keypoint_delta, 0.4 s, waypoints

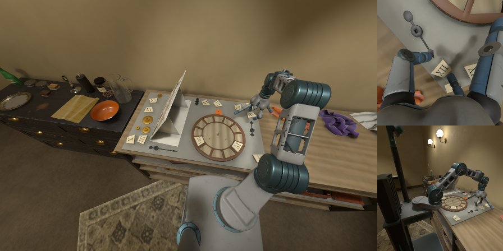R 440 663 564, -1 100 -1, -7 0 100, 59, tips 0 -39 157, 124 0 138, 0 39 157, -124 0 138. Base. Head 10 55. Camera 1557, 0 82 57, 100 0 0

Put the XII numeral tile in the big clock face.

R519507532494500502512499502t500500500i500500500m500500500r500500500 B500500500
